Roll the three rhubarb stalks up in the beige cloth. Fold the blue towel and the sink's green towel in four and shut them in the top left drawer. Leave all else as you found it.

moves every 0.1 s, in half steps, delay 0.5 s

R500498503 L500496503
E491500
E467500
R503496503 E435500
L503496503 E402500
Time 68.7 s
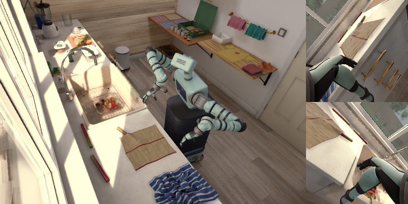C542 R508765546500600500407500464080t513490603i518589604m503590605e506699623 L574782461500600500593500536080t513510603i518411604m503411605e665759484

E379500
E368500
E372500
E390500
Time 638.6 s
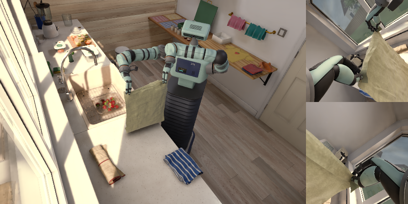C542 R475685468499588453523455414000t514537603i519547605m503544604e468685575 L528685498496597476519524595000t514463603i517451606m504456604e609650519

R519528479496504502500 L518528477
R517526479496506502500 L519528479
R517526479497506503500 L517526479
R519526479497504503500 L517524479
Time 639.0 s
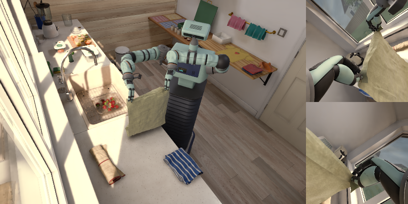C542 R479693462495587451520453414000t514537603i519547605m503544604e470688573 L532693492496597476518524595000t514463603i517451606m504456604e613654514

R517524479494506502500 L517526479
R516526478494506502500 L518526477
R516528478496506502500 L518526477
R518528477497506503500 L518526477
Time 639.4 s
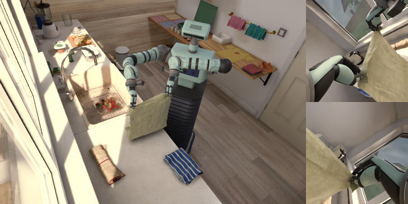C542 R482700457492586449518451415000t514537603i519547605m503544604e472692570 L535700487496597476518524595000t514463603i517451606m504456604e616658510

R519528479495506504500 L518528477
R517526479494506502500 L519526479
R517526479494506502500 L517526479
R517526479497506503500 L515524480
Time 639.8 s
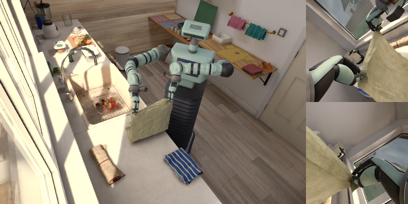C542 R485707452489584447515449416000t514537603i519547605m503544604e475695566 L538706482496597476518524595000t514463603i517451606m504456604e619662507

R515524480496506502500 L515522480
R514522481494506502500 L515522480
R513520484497506503500 L514522483
R513518486497506503500 L513520486
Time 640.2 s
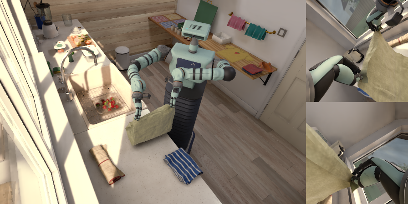C542 R489713446485582445512446417000t514537603i519547605m503544604e479699562 L541713476496597476518524595000t514463603i517451606m504456604e622667504

R513518486496504502500 L513516486
R510516489496504502500 L512514488
R508512492 L510512489
R505506496
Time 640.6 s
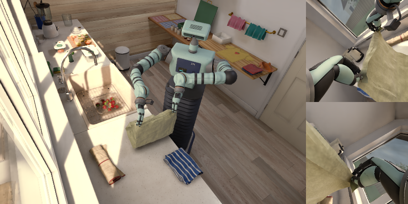C542 R491719441481580444510444417000t514537603i519547605m503544604e484703558 L544719471496597476518524595000t514463603i517451606m504456604e625671502

hold
L502496504
hold
hold
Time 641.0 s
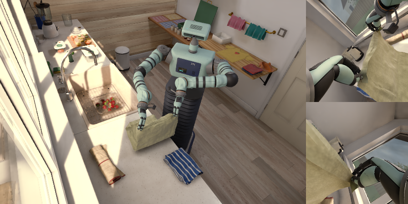C542 R494723438478579443508443418000t514537603i519547605m503544604e488706555 L546723468496597476518524595000t514463603i517451606m504456604e627674500

hold
hold
R499504507502500499500 L499504507
R497510512504498498500 L497512512502498499500
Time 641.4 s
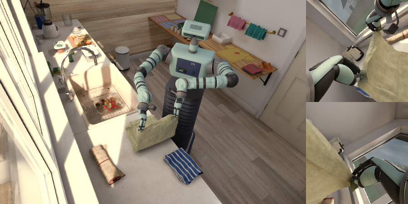C542 R494723438478579443508443418000t514537603i519547605m503544604e489706555 L546723468496597476518524595000t514463603i517451606m504456604e627674500

R495516518506496499500 L496516517
R493518518506496499500 L497516519502500499500
R493520518507496497500 L495518519
R493520520507496497500 L493520520503500501500
R492520521508496499500 L493522520
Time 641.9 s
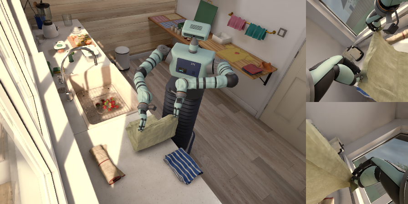C542 R494725438479580443508444418000t514537603i519547605m503544604e488707556 L546725468496597476518524595000t514463603i517451606m504456604e626675500

R492522523508494499500 L494522522504500498500
R491522524508494499500 L493522525
R491520525509496496500 L491522525502500499500
R490520528509496496500e483496512 L491520525502500499500
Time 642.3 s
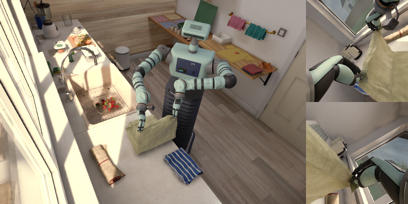C542 R492729442482583447510448415000t514537603i519547605m503544604e485708558 L545729472496597478518523596000t514463603i517451606m504456604e624677500

R489522529508494499500 L490520528
R487522530508492499500 L489522531503500501500
R489522531508492499500 L490524533504500500500
R487522532510494498500 L490522533
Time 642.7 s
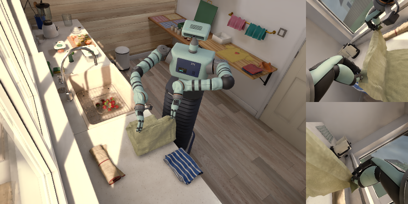C542 R490735446485586451512453413000t514537603i519547605m503544604e481709561 L543735476497598480518521596000t514463603i517451606m504456604e621679500

R486522534509494496500 L488522533502500499500
R488522533507494497500 L488524533502500499500
R488522533508492499500 L488524533504500498500
R488522533510492498500 L490522533
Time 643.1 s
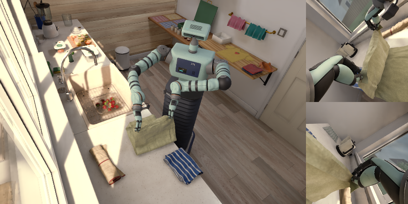C542 R487741452488589456516458411000t514537603i519547605m503544604e477709565 L540741482497598482518519597000t514463603i517451606m504456604e617681501

R488522533510494498500 L490522533503500501500
R489522531510494498500 L490522533504500500500
R489520531510494498500 L491522530
R491520530508494499500 L491522530502500499500
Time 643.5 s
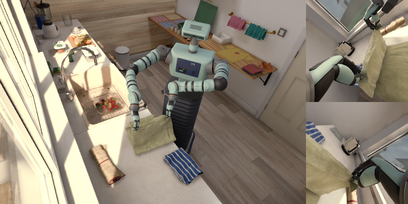C542 R485747458492592461519463409000t514537603i519547605m503544604e472710570 L537747489497599483518517597000t514463603i517451606m504456604e611684502

R491520530508494499500 L489522531504500500500
R490522533511494500500 L490522533504500500500
R490522533513494499500 L493522534504500498500
R490520533512494497500 L492522532504500500500
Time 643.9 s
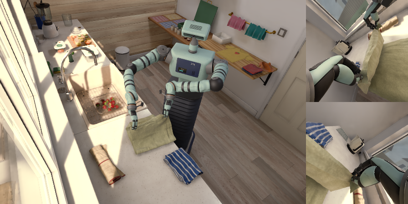C542 R482752465495594467523469408000t514537603i519547605m503544604e469711574 L535752495498599486518514597000t514463603i517451606m504456604e606687503

R492520532510496498500 L491522530504500500500
R493520529511496500500 L492522532504500498500
R491520530511494500500 L493520529504500498500
R492516527508494499500 L494518527504500500500
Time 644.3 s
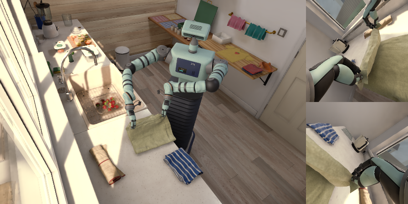C542 R479758472497597474527476407000t514537603i519547605m503544604e467713577 L532758502498599488518512598000t514463603i517451606m504456604e601690505

R494514527508496499500 L496516526504500500500
R495514524509496501500 L497514523504500500500
R497510519506496499500 L497512519
R500504511504498498500 L500504511
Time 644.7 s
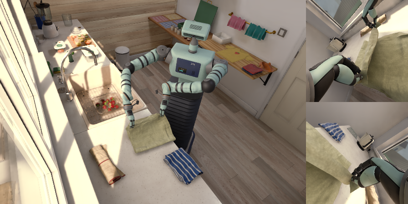C542 R477764478499598482530483406000t514537603i519547605m503544604e466714580 L529764508499600491518509598000t514463603i517451606m504456604e597693508

hold
hold
hold
R506502498501500502500 L503500501502500499500
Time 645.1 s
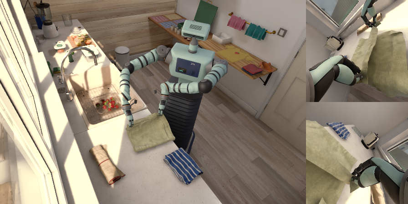C542 R475768483500599488533488406000t514537603i519547605m503544604e465716582 L528768514499600494518506598000t514463603i517451606m504456604e594696509

R506512493503498503500 L504504498
R509518490503496503500 L505506496
R510520489503496503500 L504506494503500501500
R510524489503498503500 L504508494
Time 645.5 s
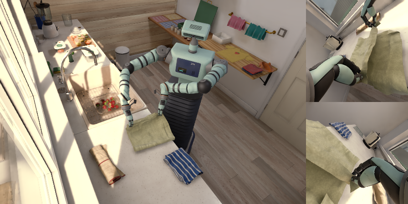C542 R474769484501599489533489406000t514537603i519547605m503544604e465716583 L527768514499600494518506598000t514463603i517451606m504456604e594696510

R510524487504498505500 L505508496502500499500
R510524487506496504500 L505508496502500499500
R512524486505496502500 L505506496504500500500
R510524489503496503500 L505506496
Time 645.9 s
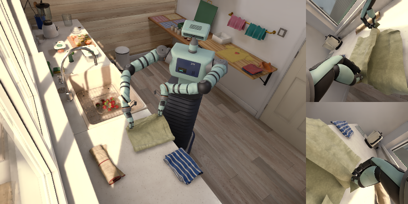C542 R476773482499600491535492407000t514537603i519547605m503544604e468718579 L527770513499600496518504598000t514463603i517451606m504456604e594698509

R509520490502498506500 L505506496502500499500
R509516492503498503500 L503506497
R508514494503498501500i498487495 L504504498
R506506498t501507497i499493497m500501499
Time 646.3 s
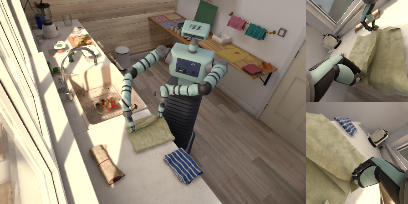C542 R477779479498600495538497407000t514537603i519547605m503544604e473721573 L528773512500600498518502598000t514463603i517451606m504456604e595700508

Rt500492501i499505500m500510501
Rt499481502i500513500m500515501
Rt499478502i499515500m500516501 L503496501
Rt499484501
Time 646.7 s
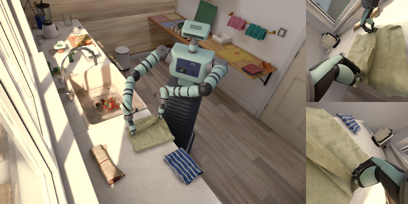C542 R478784477496600498540500408000t513537603i518547605m503544604e478723569 L528775511500600499518501598000t514463603i517451606m504456604e596701508

Rt500493500i500505500m500505500
hold
hold
hold
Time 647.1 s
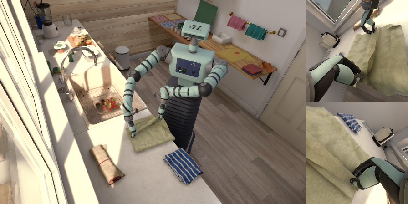C542 R478785477496600498540500408020t513524604i518557605m503557605e478723569 L528775511500600499518501598000t514463603i517452605m504456604e596701508

R503494503501498502500t500497500i500502500m500502500
R502480504502496504500t500496500i500504500m500504500
R502466506505494507500
R502460510506492508500i500502500
R503464512507490510500t500498500i500502500m500502500e494472496
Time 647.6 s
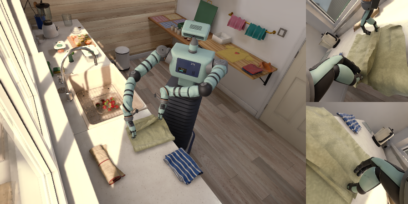C542 R479784476496600498540500408032t513517604i518562605m503562605e478723569 L528775511500600499518501598000t514463603i517452605m504456604e596701508

R503476516509486511500t500497500i500503500m500502500e498476494
R502486521510484513500
R501492528510482518500
R501492532511480519500
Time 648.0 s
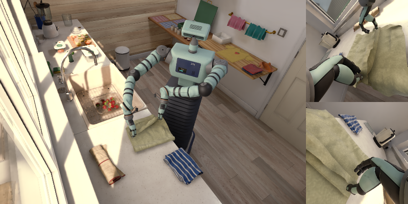C542 R478779477491600500544504410039t512513604i518566605m503566605e476720569 L528775511500600499518501598000t514463603i517452605m504456604e596701508

R503492538511478521500
R502494540511478521500
R501494539511480519500
R502496534509482516500
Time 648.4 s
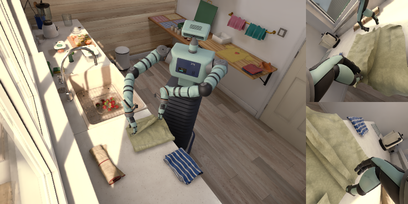C542 R478776482480598505553515417044t512511604i518568605m503567605e474715569 L528775511500600499518501598000t514463603i517452605m504456604e596701508

R502496530507486512500
R501498523506492508500
R503502516
R503508512
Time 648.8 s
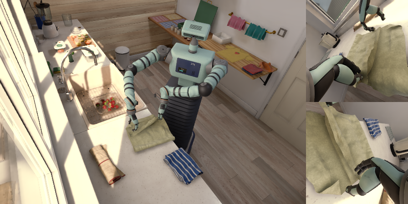C542 R477775490464593508562531428044t512511604i518568605m503568605e470712573 L528775511500600499518501598000t514463603i517452605m504456604e596701508

R501514508
R501518506
R502518506
R502516506
